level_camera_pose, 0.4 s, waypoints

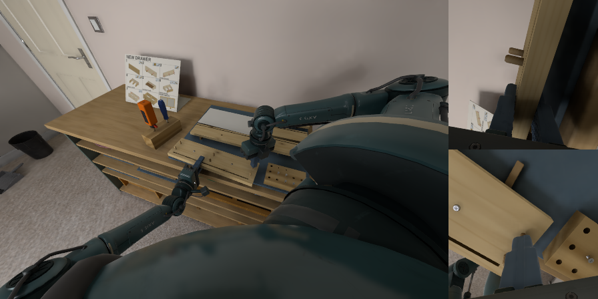R 115 466 375, -1 100 0, 90 0 43, 0. L -96 501 419, 35 0 94, -2 100 0, 18. Base. Head -40 46. Camera 547, 0 72 70, 100 0 0
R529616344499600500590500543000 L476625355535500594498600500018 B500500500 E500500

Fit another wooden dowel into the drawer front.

R529613345500600500592500540040 L476626355535501593500600499000
